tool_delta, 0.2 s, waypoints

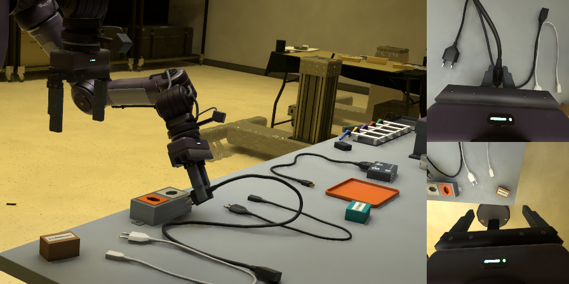R -212 267 1130, 0 100 0, -44 0 -90, 110. L 22 454 1331, 39 83 -40, -44 -22 -87, 19. Camera 1318, 2 25 97, 100 -9 0

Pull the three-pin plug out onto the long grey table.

R500500500500500500500 L492493521501483496481
